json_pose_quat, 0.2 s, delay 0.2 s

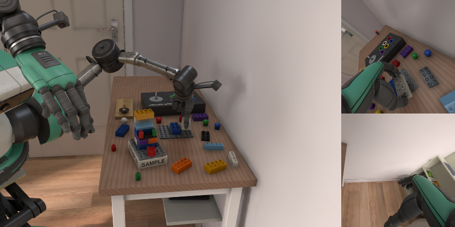R 536 -2 285, 0 0 -100, 100 0 0, 96, tips 15 -12 123, 21 106 124, 4 106 125, -13 107 122, -28 104 102. L 523 521 69, 1 0 -100, 51 -86 1, 57, tips 15 -10 125, 23 -82 125, 6 -82 125, -10 -42 56, -22 -42 51. Base. Camera 956 -316 537, -46 78 -43, 85 53 4
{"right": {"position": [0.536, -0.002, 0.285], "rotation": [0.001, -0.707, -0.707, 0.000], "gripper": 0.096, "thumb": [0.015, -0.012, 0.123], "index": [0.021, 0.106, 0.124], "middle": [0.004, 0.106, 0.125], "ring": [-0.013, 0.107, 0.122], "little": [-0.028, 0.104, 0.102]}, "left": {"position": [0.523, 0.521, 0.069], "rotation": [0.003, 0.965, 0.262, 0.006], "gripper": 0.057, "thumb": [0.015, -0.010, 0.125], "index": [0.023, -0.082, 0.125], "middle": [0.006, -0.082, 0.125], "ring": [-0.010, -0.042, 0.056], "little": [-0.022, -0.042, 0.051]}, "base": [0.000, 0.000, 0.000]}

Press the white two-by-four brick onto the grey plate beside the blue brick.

{"right": {"position": [0.535, -0.002, 0.286]}, "left": {"position": [0.504, 0.547, 0.059], "rotation": [0.000, 0.940, 0.342, 0.004], "gripper": 0.042, "thumb": [0.019, -0.056, 0.110], "index": [0.021, -0.057, 0.120], "middle": [0.005, -0.058, 0.118]}}
